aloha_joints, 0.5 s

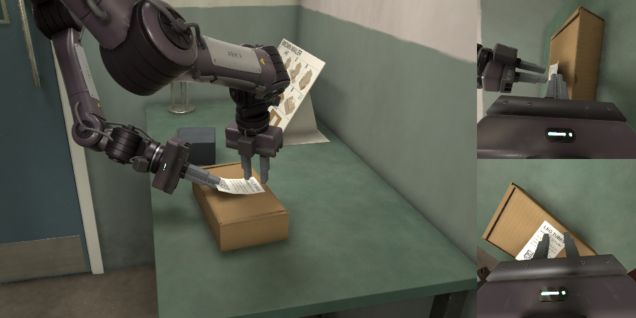R joints 34 14 -50 59 -53 -48 56, 522 -68 92, 13 10 -99, 59 -80 0, 29. L joints 28 17 -111 63 50 -12 -23, 430 -47 86, 77 -54 -34, -38 5 -92, 0. Torso joints 937. Base. Camera 112 -803 532, 40 81 -43, 90 -44 1
[0.480, 0.289, -1.944, 1.093, 0.867, -0.207, -0.397, 0.00, 0.598, 0.245, -0.871, 1.021, -0.931, -0.832, 0.975, 0.26, 0.937, 0.000, 0.000, 0.000]

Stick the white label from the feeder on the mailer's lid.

[0.482, 0.291, -1.944, 1.092, 0.864, -0.206, -0.394, 0.00, 0.605, 0.207, -0.908, 0.933, -0.847, -0.794, 0.917, 0.26, 0.936, 0.000, 0.000, 0.000]
